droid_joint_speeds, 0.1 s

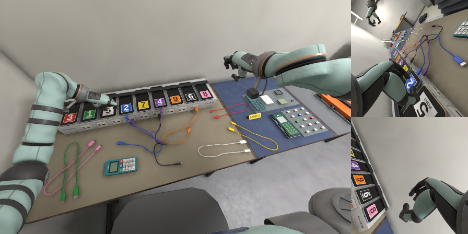R joints 52 94 -32 135 63 -60 64, 501 -264 1063, 47 -8 -88, 82 41 41, 13, tips 14 21 90, 14 57 92, 5 36 63. L joints 44 34 -5 83 114 -115 -31, 546 214 877, 14 -8 -99, 1 100 -8, 14, tips 14 -21 90, 14 -58 91, 5 -36 62. Torso joints 217. Base. Head -9 46. Camera 152 -14 1329, 57 -10 -82, -15 -99 2

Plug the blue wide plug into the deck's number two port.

[0.03, 0.01, 0.01, 0.06, 0.02, -0.07, 0.06, 0.84, 0.000, 0.000, 0.000, 0.000, 0.000, 0.000, 0.000, 0.000, 0.000, -0.04, 0.03, 0.02, 0.06, 0.03, 0.00, 0.01, 0.83, 0.000, 0.000, 0.000, 0.000, 0.000, 0.000, 0.000, 0.000, 0.000, 0.000, 0.039, -0.175, 0.34, 0.00, 0.00]
